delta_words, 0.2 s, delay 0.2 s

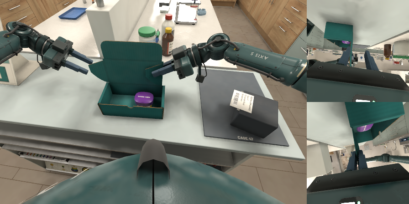R 9 315 404, -89 45 0, 0 0 -100, 7. L -252 326 452, 83 55 -3, 11 -12 99, 42. Base. Head 0 50. Camera 1351, 0 77 64, 100 0 0

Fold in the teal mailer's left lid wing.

R right 0 tipaway 0 open 1 L right 37 down 5 away 14 tipnear 7 ccw 6 tipright 7 B500500500
